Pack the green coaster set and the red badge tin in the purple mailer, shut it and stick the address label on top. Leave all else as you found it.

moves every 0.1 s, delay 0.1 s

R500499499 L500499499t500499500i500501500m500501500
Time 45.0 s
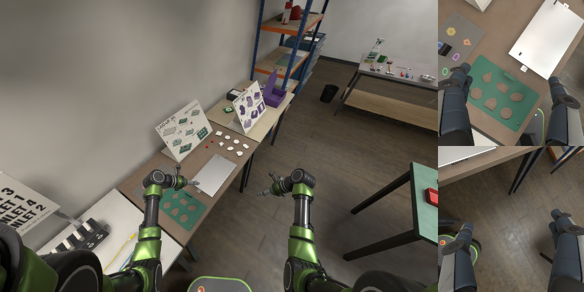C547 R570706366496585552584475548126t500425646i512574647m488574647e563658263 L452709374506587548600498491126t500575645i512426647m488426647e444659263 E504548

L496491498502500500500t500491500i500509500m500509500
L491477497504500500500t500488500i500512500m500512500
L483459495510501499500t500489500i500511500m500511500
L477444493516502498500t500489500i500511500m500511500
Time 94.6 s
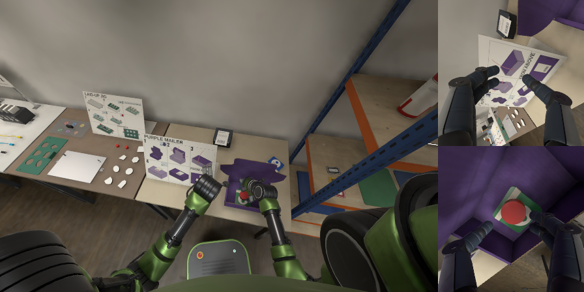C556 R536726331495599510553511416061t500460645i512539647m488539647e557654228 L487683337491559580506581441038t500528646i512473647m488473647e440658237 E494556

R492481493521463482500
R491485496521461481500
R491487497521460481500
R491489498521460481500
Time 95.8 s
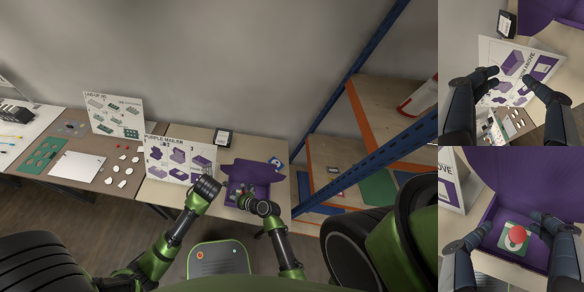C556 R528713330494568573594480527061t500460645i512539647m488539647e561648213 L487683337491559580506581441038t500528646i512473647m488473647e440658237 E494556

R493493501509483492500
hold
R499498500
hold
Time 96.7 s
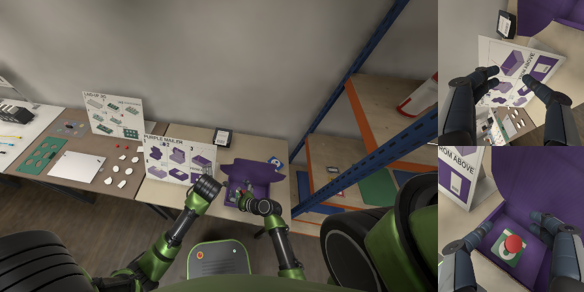C556 R526711331485562577585468542061t500460645i512539647m488539647e560648212 L488683337491559580506581441038t500528646i512473647m488473647e441658236 E494556

B463481442
B459480435
B459480435
B463482442
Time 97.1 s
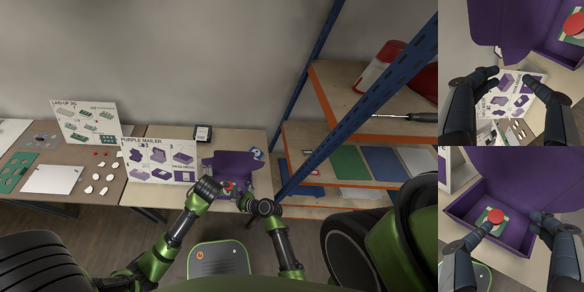C556 R526710330485561577585468542061t500460645i512539647m488539647e559648211 L488683336491559580506581441038t500528646i512473647m488473647e440658235 E494556

B472486455
B484492473
hold
hold
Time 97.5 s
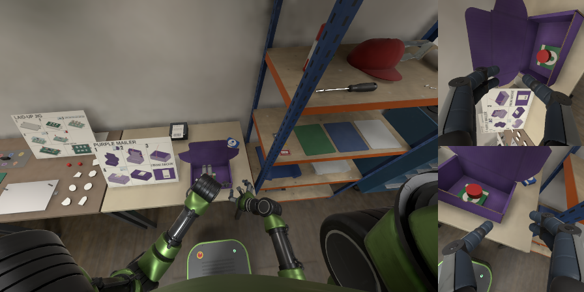C555 R524710332484561578585468542061t500460645i512539647m488539647e558648215 L486683338491558581506581442038t500528646i512473647m488473647e438658239 E494556

hold
hold
hold
hold
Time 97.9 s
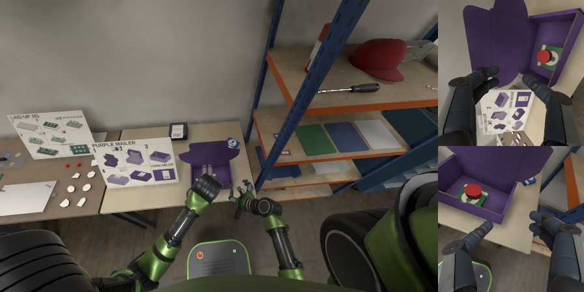C556 R526711330485562577585468542061t500460645i512539647m488539647e560648211 L488684337491559580506581441038t500528646i512473647m488473647e441658235 E494556

hold
hold
hold
hold
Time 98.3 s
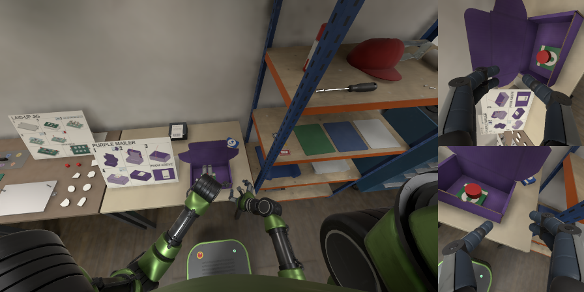C555 R525710331485561577585468542061t500460645i512539647m488539647e559648213 L487683338491559580506581441038t500528646i512473647m488473647e440658237 E494556

R496503511t500508501i500492500m500492500 L496494511
R492506523t500512501i500488500m500488500 L493487523
R486510538t500505500i500496500m500496500 L488479538
R482513549t500505499i500496499m500496499 L484475549
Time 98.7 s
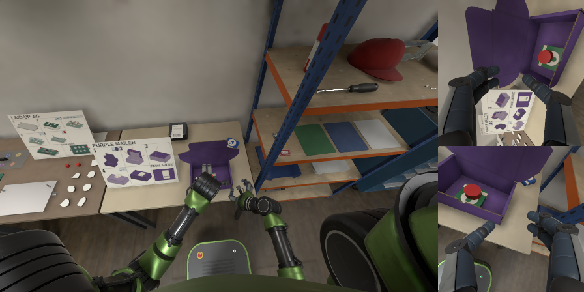C556 R525711333485561577585468542049t500467646i512533647m488533647e560649215 L487682340491559580506581441038t500528646i512473647m488473647e442658238 E494556

R481516555t500504500i500496500m500496500 L481472558
R481518555t500505499i500496499m500496499 L480471562
R484519548t500508498i500493499m500493499 L480473562
R488518538t500502500i500499500m500499500 L481478558
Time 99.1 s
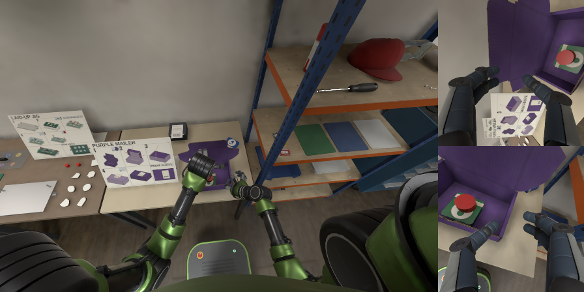C556 R519716349485561577585468542039t500472645i512528646m488528646e558655231 L481674356491559580506581441038t500528646i512473647m488473647e448657250 E494556

R493513523t500505499i500496499m500496499 L484488550
R496507511t500497501i500501501m500501501 L487498539
L492503525
L496503513
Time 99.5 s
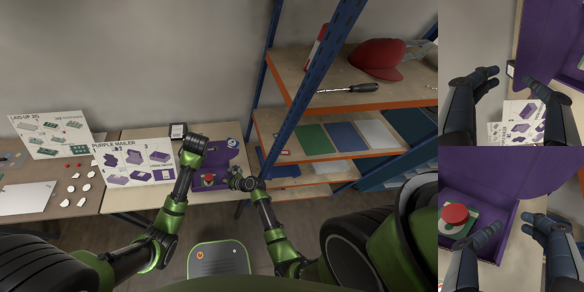C556 R516721358485562577585468542032t500476645i512525646m488525646e557657241 L476670374491559580506580441038t500528646i512473647m488473647e453655264 E494556

hold
hold
hold
hold
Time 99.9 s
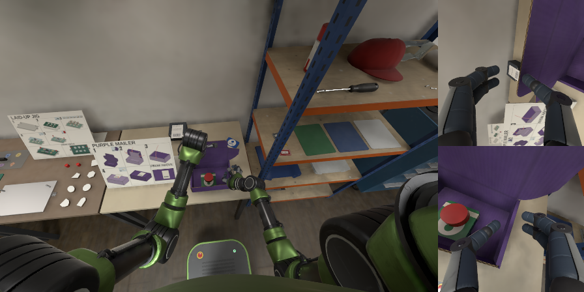C556 R516721359485561577585468542036t500473645i512526647m488526647e557657242 L475671376491559580506581441038t500528646i512473647m488473647e453654266 E494556

hold
hold
R501500498 L500500498
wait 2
L500499498
hold
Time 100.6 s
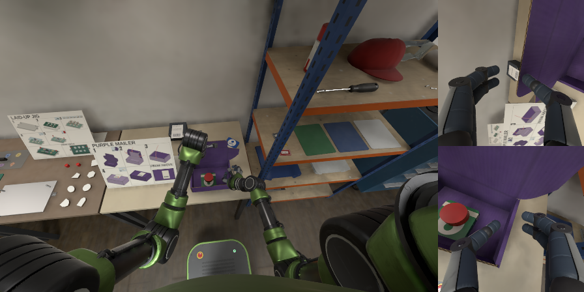C556 R516721359485561577585468542036t500473645i512526647m488526647e557657241 L475671376491559580506581441038t500528646i512473647m488473647e453654265 E494556

hold
R499510503 L500507500496501499500
R499521507 L500515501491500499500
R499528510 L500522501488500498500
R499528509 L500523501489500498500
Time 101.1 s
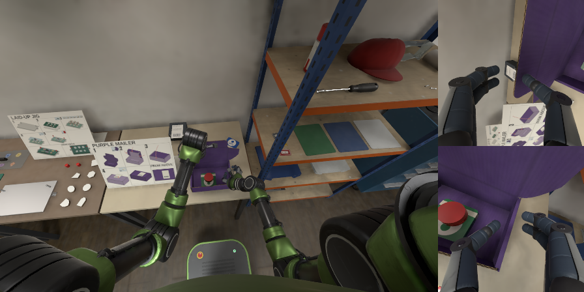C556 R516725360485561577585468542036t500473645i512526647m488526647e556657243 L475673377492563577507578437038t500528646i512473647m488473647e453654267 E494556

R499520507 L500517500492500499500
L500509499
hold
hold
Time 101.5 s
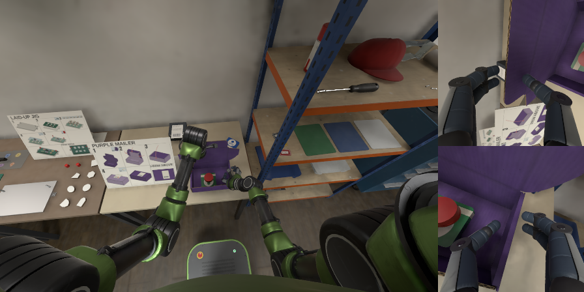C556 R516731362485561577585468542036t500473645i512526647m488526647e555658247 L476679376492569572507572431038t500528646i512473647m488473647e453653269 E494556

hold
hold
Rt500504500i500495500m500495500 Lt500496500i500504500m500504500
Lt500495500i500505500m500505500
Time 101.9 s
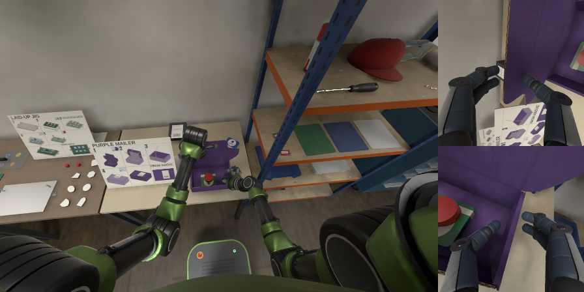C556 R516731362485561577585468542036t500473645i512526647m488526647e555658248 L476679376492570571507572431038t500528646i512473647m488473647e453653270 E494556

Rt500504500i500494500m500495500 Lt500495500i500505500m500505500
Rt500504500i500494500m500495500 Lt500495500i500505500m500505500
Rt500504500i500494500m500495500 Lt500495500i500505500m500505500
Rt500504501i500499500m500495500 Lt500495500i500505500m500505500
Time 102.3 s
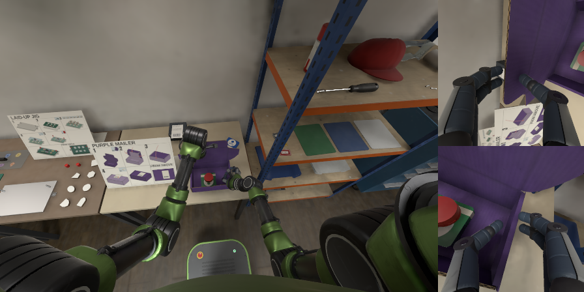C556 R516731362485561577585468542024t500479645i512520647m488520647e555658248 L476679376492570571507572431026t500522646i512479647m488479647e453653270 E494556

Rt500504500m500494500 Lt500495500i500505500m500505500
Rt500505500m500494500 Lt500495500i500505500m500505500
Rt500506500i500500499m500494500 Lt500495500i500505500m500505500
Rt500505500m500494500 Lt500495500i500505500m500505500
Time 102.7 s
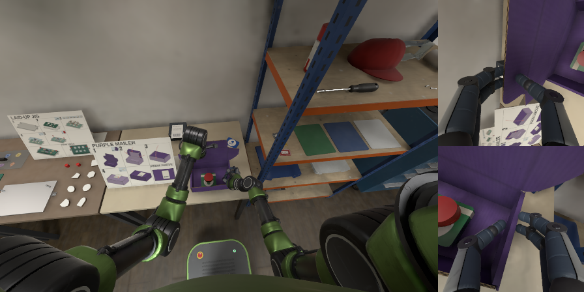C556 R516731362485561577585468542016t500484645i512521647m488513647e555658248 L476679376492570571507572431014t500516646i512485647m488485647e453653270 E494556

Rt500505500m500494500 Lt500495500i500505500m500505500
Rt500505500m500499500 Lt500499500i500505500m500505500
Rt500505500m500500499 Lt500497499i500502499m500502499
Rt500503499i500497500m500495498 Lt500491496i500506497m500506497
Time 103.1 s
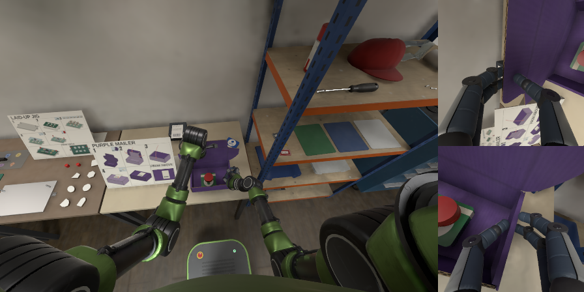C556 R516731362485561577585468542010t500489646i512521647m488511648e555658248 L476679376492570571507572431008t500513646i512488647m488488647e453653270 E494556

Rt500507496i500493498m500489496 Lt500485493i500509495m500509495
Rt500509495i500491497m500487495 Lt500484492i500510495m500510495
Rm500489496 L500499498501500500500t500486494i500510496m500510496
Rt500510495 L500501489506500501500m500510496
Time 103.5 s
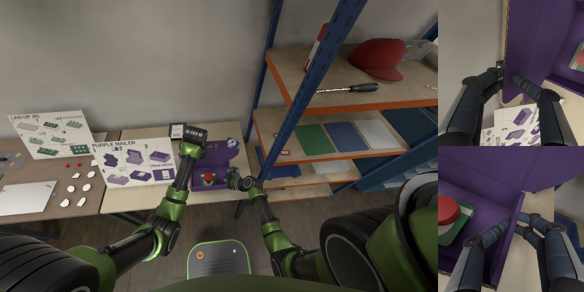C556 R516731362485561577585468542007t500490645i512518646m488509647e555658248 L476679376492570571507572431003t500510644i512490646m488490646e454653270 E494556

L502503479513500501500t500488495
L503506467520500502500m500511496
L503510460526500502500
L503516458533500503500
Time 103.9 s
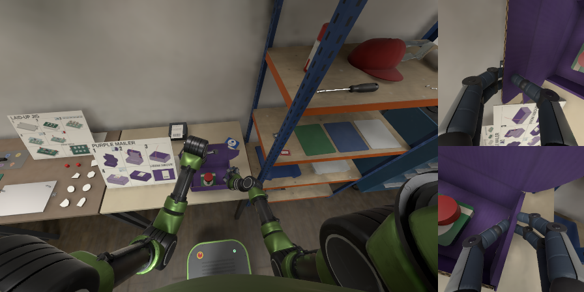C556 R516731362485561577585468542006t500490645i512518646m488509647e555658248 L476680371491560579506580440002t500508644i512490646m488489646e452655261 E494556

L503522461539500504500
L502527468543500505500t500491496i500512495m500513494
Ri500494499m500490496 L501531475545500505500
Rt500511495m500489496 L500532483542501505500t500495498i500514494m500516493
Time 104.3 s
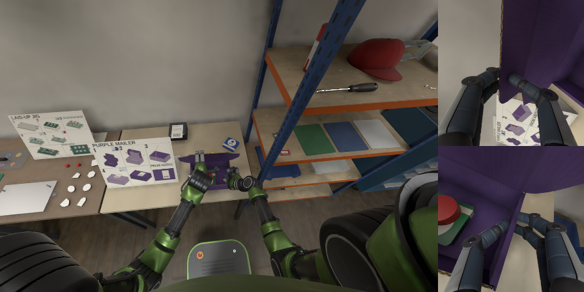C555 R516731363485561578585468542006t500490645i512518646m488509647e555658249 L477684361488524596503597476000t500505642i512488647m488487647e442658239 E494556

Rt500513494i500493498 L501533488539502504500
Rt500515493i500491497m500487494 L501533493535502503500
L501533499531502503500
L501531503528502503500
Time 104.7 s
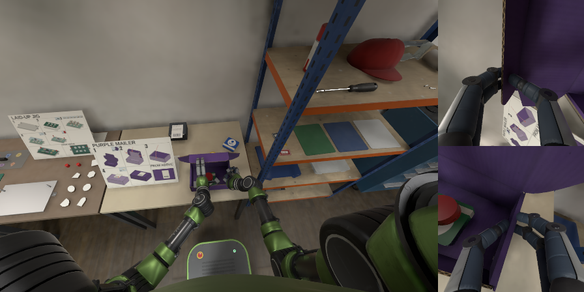C556 R516731363485561578585468542006t500490645i512517646m488508647e555658249 L477692358488482598497598518000t500505642i512490646m488490646e438657233 E494556

Rt500513494i500493498m500489495 L500528507524502502500
Rt500511496i500495499m500491497 L500523508519502502500
L500517507514502501500m500511495
L500509504507501500500
